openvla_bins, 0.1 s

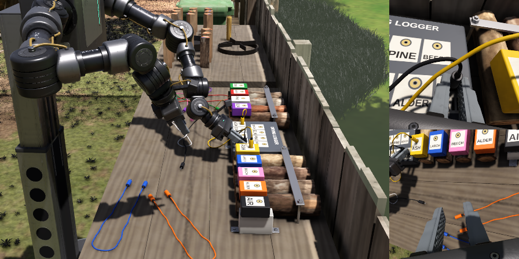R -32 -9 1357, 37 61 71, 27 66 -70, 27. L 177 47 1766, 80 59 8, -20 40 -89, 13. Base. Camera 1701, 0 -91 -42

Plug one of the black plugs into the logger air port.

128 128 128 128 128 128 62 128 126 127 128 128 128 0 128 128 128
